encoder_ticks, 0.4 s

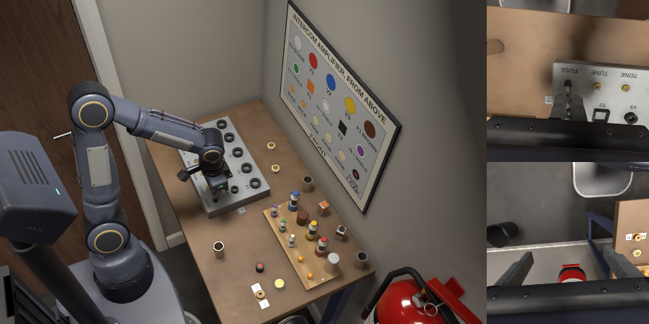R joints -19 -7 -18 107 -22 80 4, 329 -300 222, 1 0 -100, -3 100 0, 110. L joints 0 12 -1 116 -25 54 15, 375 253 92, 0 0 -100, -2 100 0, 5. Torso joints 495. Camera 166 -464 1224, 23 56 -80, 92 -39 0
1827,1967,1841,3270,1793,2962,2090,110,2043,2179,2032,3372,1768,2666,2221,5,495

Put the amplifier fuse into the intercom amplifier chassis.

1827,1967,1841,3270,1793,2962,2090,110,2045,2177,2031,3378,1767,2658,2220,5,495
